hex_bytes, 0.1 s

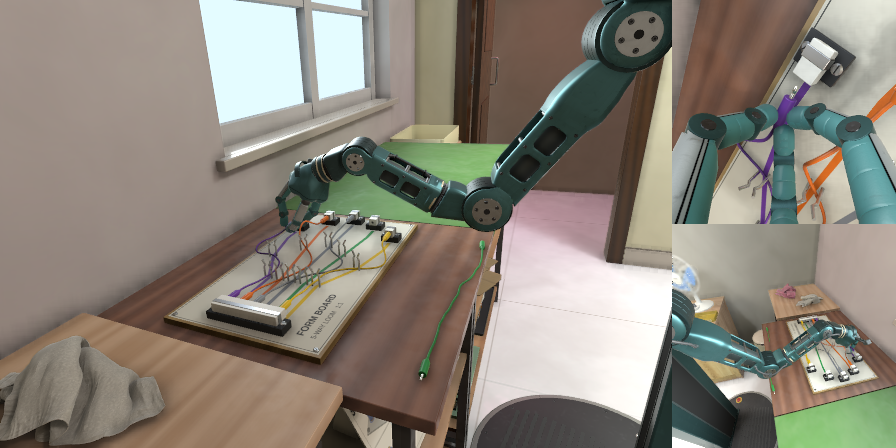R -129 353 906, -47 86 16, 78 50 -38, 8, tips 0 -15 153, 10 6 151, -8 5 151. Base. Camera 400, -2 37 93, 100 7 0

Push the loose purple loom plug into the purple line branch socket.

80F7F98157FF821850FFF800800800800800800800800800800800800
